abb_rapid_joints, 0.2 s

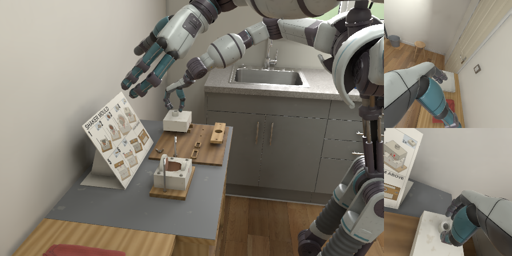R joints 110 61 -123 91 -127 42 -109, 765 -483 138, 0 0 -100, 95 -31 0, 44, tips 22 26 153, 30 91 154, 5 91 154. L joints 14 119 13 124 -106 80 -12, 600 499 607, 78 -4 -63, 19 -94 30, 119, tips 21 14 152, 30 -130 154, 6 -130 154. Torso joints 540. Base. Camera 345 1180 787, 18 -90 -41, -98 -20 1
T_ROB_R: MoveAbsJ [109.6,61.3,-123.0,90.6,-127.0,42.5,-108.7], vmax, fine, tool0;
T_ROB_R: g_MoveTo 44.4;
T_ROB_R: Set_thumb [21.9,26.2,153.4];
T_ROB_R: Set_index [30.0,90.9,154.4];
T_ROB_R: Set_middle [5.4,91.0,154.4];
T_ROB_L: MoveAbsJ [13.8,119.3,12.8,124.3,-106.4,79.8,-11.9], vmax, fine, tool0;
T_ROB_L: g_MoveTo 119.0;
T_ROB_L: Set_thumb [21.4,13.5,151.9];
T_ROB_L: Set_index [29.9,-129.6,153.6];
T_ROB_L: Set_middle [5.8,-130.1,154.5];
Set_torso [540.3];
Set_base [0.0,0.0,0.0];

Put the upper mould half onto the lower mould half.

T_ROB_R: MoveAbsJ [107.7,60.8,-122.8,89.8,-128.7,41.4,-107.2], vmax, fine, tool0;
T_ROB_R: g_MoveTo 37.0;
T_ROB_R: Set_thumb [20.9,30.2,153.4];
T_ROB_R: Set_index [30.0,86.9,154.4];
T_ROB_R: Set_middle [5.4,86.0,154.4];
T_ROB_L: MoveAbsJ [14.0,119.2,12.7,124.3,-106.4,79.8,-12.0], vmax, fine, tool0;
Set_base [0.2,0.1,0.0];
